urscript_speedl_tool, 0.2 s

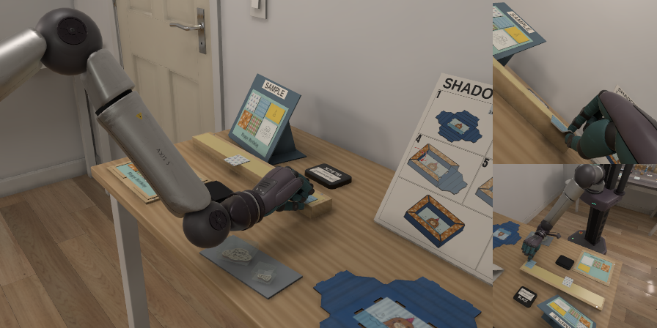R 95 494 881, 63 64 45, 41 -76 51, 0, tips 15 38 124, 16 54 126, 6 43 74, -10 40 66, -21 39 59. Base. Camera 533, -1 43 90, 100 2 0

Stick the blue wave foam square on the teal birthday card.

speedl(in_tool([0.003, 0.007, -0.004, 0.37, -0.33, -0.44]), a=5)
rq_move(255)
set_thumb([0.002, 0.015, 0.001])
set_index([0.005, -0.007, 0.001])
set_middle([0.000, 0.000, 0.000])
set_ring([0.000, 0.000, 0.000])
set_little([0.000, 0.000, 0.000])
set_base([0.000, 0.000, 0.00])
